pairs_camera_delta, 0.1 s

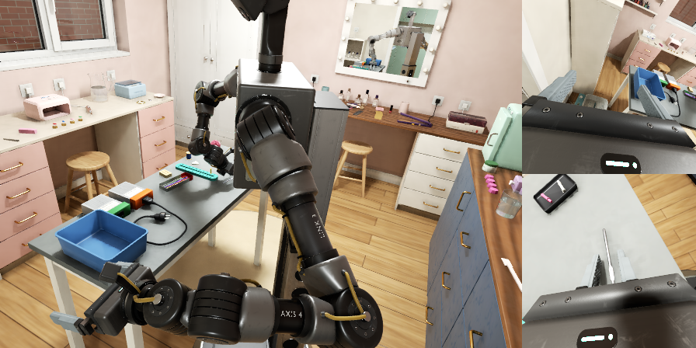R -139 2 1662, 36 42 83, 78 34 -52, 30. L -320 215 604, -90 3 44, 37 -48 79, 110. Base. Camera 811, 8 -88 -46

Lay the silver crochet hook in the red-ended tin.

R: position x=+0 y=+8 z=+7 rotation rx=-0.1 ry=-0.1 rz=+0.1 | L: position x=+0 y=+0 z=+0 rotation rx=+0.0 ry=-0.1 rz=+0.1 | base forward=+0 left=+0 turn_left=+0.0
